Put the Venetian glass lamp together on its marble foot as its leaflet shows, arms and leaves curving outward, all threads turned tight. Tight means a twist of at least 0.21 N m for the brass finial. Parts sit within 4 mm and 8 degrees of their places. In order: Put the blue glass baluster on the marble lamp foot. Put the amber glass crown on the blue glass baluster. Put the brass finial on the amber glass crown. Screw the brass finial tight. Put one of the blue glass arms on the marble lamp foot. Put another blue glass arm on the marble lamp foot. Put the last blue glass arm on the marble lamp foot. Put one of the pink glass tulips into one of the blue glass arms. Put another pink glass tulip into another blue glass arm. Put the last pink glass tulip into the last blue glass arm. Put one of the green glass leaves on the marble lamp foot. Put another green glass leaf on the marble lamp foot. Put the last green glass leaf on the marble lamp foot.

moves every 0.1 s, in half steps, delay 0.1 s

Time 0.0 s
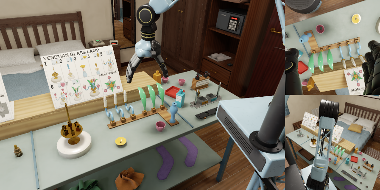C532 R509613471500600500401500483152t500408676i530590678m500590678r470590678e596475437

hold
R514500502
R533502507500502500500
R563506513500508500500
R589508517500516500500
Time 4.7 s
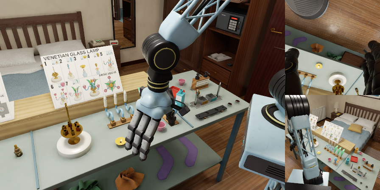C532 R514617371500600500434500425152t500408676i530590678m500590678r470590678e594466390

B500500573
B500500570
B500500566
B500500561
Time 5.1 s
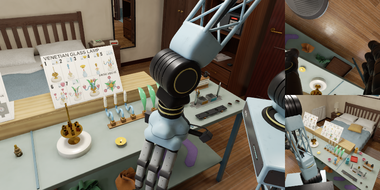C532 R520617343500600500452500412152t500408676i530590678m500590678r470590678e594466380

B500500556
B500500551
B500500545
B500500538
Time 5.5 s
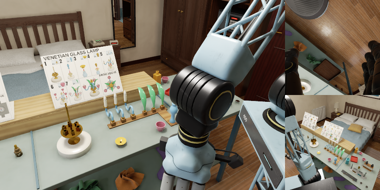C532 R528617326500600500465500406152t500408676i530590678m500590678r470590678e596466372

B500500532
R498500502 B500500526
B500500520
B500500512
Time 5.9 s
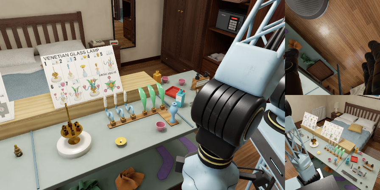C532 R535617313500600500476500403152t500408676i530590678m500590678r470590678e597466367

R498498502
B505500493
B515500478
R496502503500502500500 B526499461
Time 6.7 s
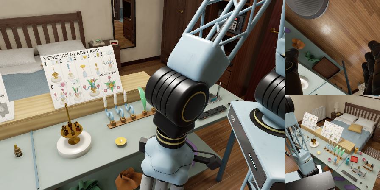C532 R513617328500600500464500407152t500408676i530590678m500590678r470590678e582466373

B535498447
B527499460
R504498497 B516499477
hold
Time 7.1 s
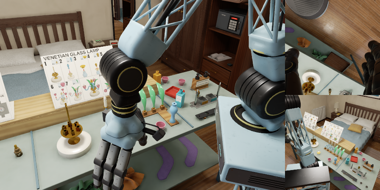C532 R491617349500600500450500413152t500408676i530590678m500590678r470590678e566466384

R505498495
hold
hold
hold
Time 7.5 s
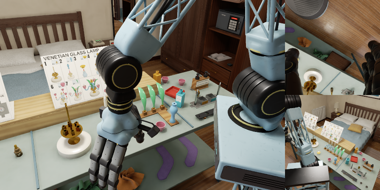C532 R489617351500600500449500414152t500408676i530590678m500590678r470590678e565466385

hold
hold
Ri500505498r500505498
Ri500516492r500516492
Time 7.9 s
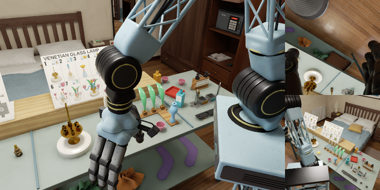C532 R489617351500600500449500414152t500408676i530590678m500590678r470590678e565466385

Ri500517491r500517491
Ri500526483r500526483
Ri500519487r500519487
Ri500515489r500515489
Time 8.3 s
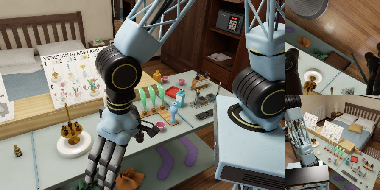C532 R489617351500600500449500414152t500407676i530606670m500590678r470606670e565466385

hold
hold
R497502519t500502500m500499500
R494506541t500505500m500495500
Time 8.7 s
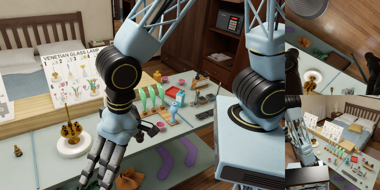C532 R489617351500600500449500414152t500407676i530625657m500590678r470625657e565466385

R500510573t500508500m500492500
R512512595t500509500m500491500
R525516614500502500500t500510500m500490500
R530516625500504500500t500509499m500490499
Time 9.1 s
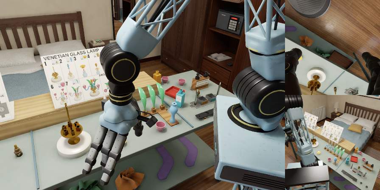C532 R489619361500600500449500414146t500414676i530625657m500583679r470625657e566466388

R535518628500504500500t500507499m500490499
R539520628t500506500m500490500
R544520625500502502500t500506500m500490500
R546518625500504500500t500507500m500489500
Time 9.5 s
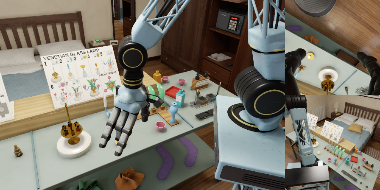C532 R496623391500600499447499415120t500425676i530625657m500568678r470625657e571464394

R548518624t500508500m500489500
R550520622502504500500t500508500m500489500
R552520622t500509500m500489500
R554518621502504500500t500509500m500490500
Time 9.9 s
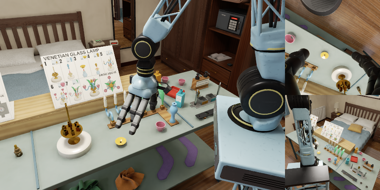C532 R506627417499600498445497416098t500433676i530625657m500555678r470625657e573464400

R556520621t500509499m500495500
R558520619502504500500t500509499m500496500
R560520619t500509500
R562518618500502500500t500509500
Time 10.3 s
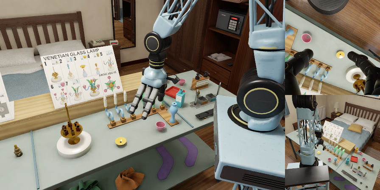C532 R518631442498600497443497418080t500443676i530625657m500546678r470625657e572465409

R564520618500504500500t500505500
R565520616t500505500
R568520609t500502500i500499500m500496500r500499500
R570518603502502500500t500505500i500497503m500491499r500497503
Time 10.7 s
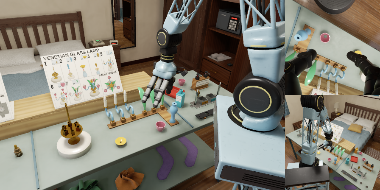C532 R531635466498600496442496419071t500451676i530625657m500545678r470625657e571468421

R566514590t500501500i500501499m500499500r500501499
R559512570502502500500t500501500i500501499m500503500r500501499
R547508546
R536506525i500503498r500503498
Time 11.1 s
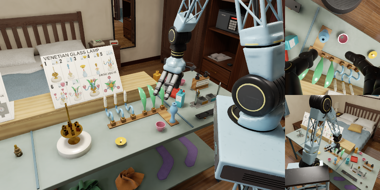C532 R545638485497600496441495420065t500453676i530623659m500542678r470623658e573471432

R520502511i500504496r500504496
Ri500502498r500502498
Ri500501499
hold
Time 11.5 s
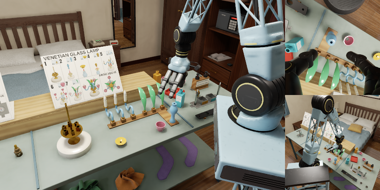C532 R550639488497600497441496420067t500453676i530625657m500544678r470625657e575471435

R500502502
R500508500e492510497
R500522500e491524495
R500538498e496538499
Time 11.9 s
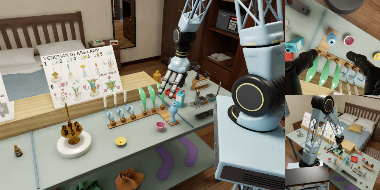C532 R550639489497600497441496420067t500453676i530625657m500544678r470625657e574472435

R500550500e497546507
R500554500e495548509
R500548500e499546504
R500542500e500544500
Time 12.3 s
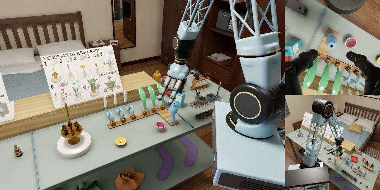C532 R550648489498600497441496420067t500453676i530625657m500544678r470625657e573481436

R500540500e500542500
R500540500e500542500
R500542500e500542500
R500538500e501540496
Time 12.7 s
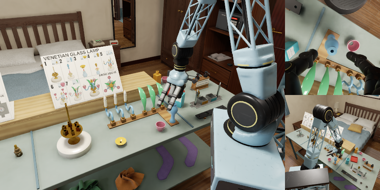C532 R550659489498600497441496420067t500453676i530625657m500544678r470625657e573489436

R500526500e506534489
R500510500e506518489
Re501504496
hold
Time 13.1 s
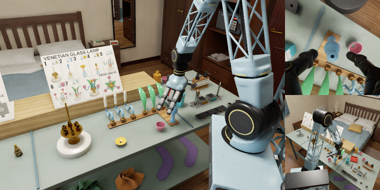C532 R550664488498600497441496420067t500453676i530625657m500544678r470624657e574496434

hold
hold
R496516501500500498500
R494534501
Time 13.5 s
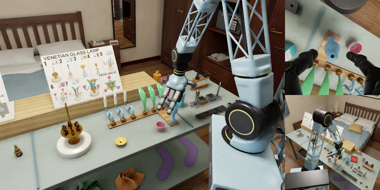C532 R550664489498600497441496420067t500453676i530625657m500544678r470624657e573496434

R494542501
R498538500502502500500
R500534498
R498530500
